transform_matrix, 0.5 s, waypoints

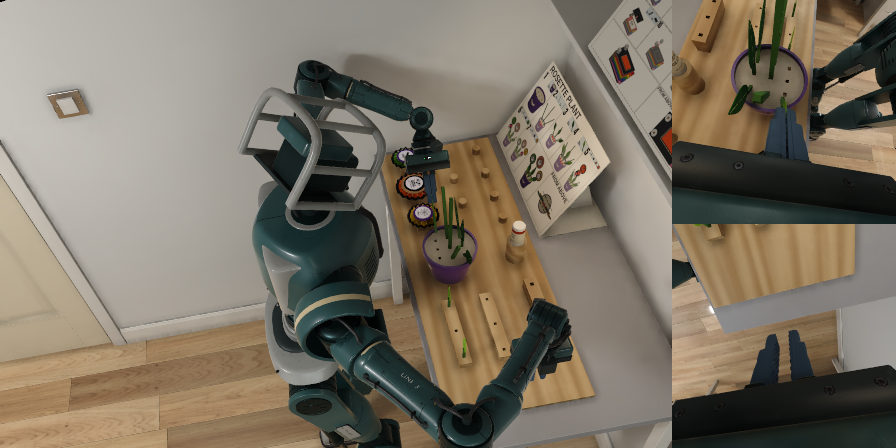R 430 -282 220, 0 0 -100, 100 -1 0, 13. L 341 270 191, -4 -71 -71, -100 5 0, 0. Base. Camera 49 -960 1609, 2 65 -76, 98 -15 -10
right matrix: 0.008 1.000 0.003 0.430 1.000 -0.008 0.000 -0.282 0.000 0.003 -1.000 0.220; gripper: 0.013
left matrix: -0.038 -0.999 -0.035 0.341 -0.705 0.052 -0.708 0.270 0.709 -0.002 -0.706 0.191; gripper: 0.000
base: 0.000 0.000 0.000

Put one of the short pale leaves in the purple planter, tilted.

left matrix: -0.035 -0.999 -0.039 0.339 -0.700 0.052 -0.712 0.266 0.713 0.002 -0.701 0.189
